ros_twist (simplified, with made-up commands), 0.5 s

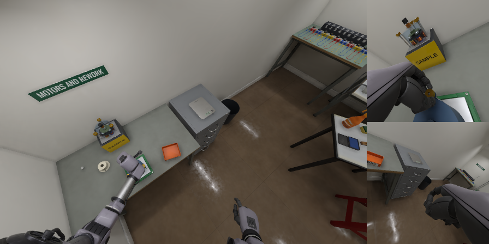R 231 -251 246, 0 0 -100, 100 0 0, 0, tips 32 78 94, 26 110 121, 5 41 64, -11 37 59, -27 36 54. L 321 444 105, 1 -1 -100, -25 -97 1, 17, tips 15 -31 124, 22 -63 125, 5 -62 125, -12 -42 56, -28 -40 51. Base. Camera 223 20 1018, 47 15 -87, 31 -95 0

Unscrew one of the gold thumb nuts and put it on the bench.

right_twist: {linear: {x: 0.000, y: 0.000, z: 0.000}, angular: {x: 0.00, y: 0.00, z: 0.00}}
right_gripper: {position: 0.000}
right_thumb: {thumb_x: 0.000, thumb_y: 0.000, thumb_z: 0.000}
right_index: {index_x: 0.000, index_y: 0.000, index_z: 0.000}
right_middle: {middle_x: 0.000, middle_y: 0.000, middle_z: 0.000}
right_ring: {ring_x: 0.000, ring_y: 0.000, ring_z: 0.000}
right_little: {little_x: 0.000, little_y: 0.000, little_z: 0.000}
left_twist: {linear: {x: -0.001, y: 0.003, z: 0.000}, angular: {x: 0.00, y: 0.00, z: 1.98}}
left_gripper: {position: 0.002}
left_thumb: {thumb_x: 0.000, thumb_y: 0.000, thumb_z: 0.000}
left_index: {index_x: 0.000, index_y: 0.000, index_z: 0.000}
left_middle: {middle_x: 0.000, middle_y: 0.000, middle_z: 0.000}
left_ring: {ring_x: 0.000, ring_y: 0.000, ring_z: 0.000}
left_little: {little_x: 0.000, little_y: 0.000, little_z: 0.000}
cmd_vel: {linear: {x: 0.000, y: 0.000}, angular: {z: 0.000}}
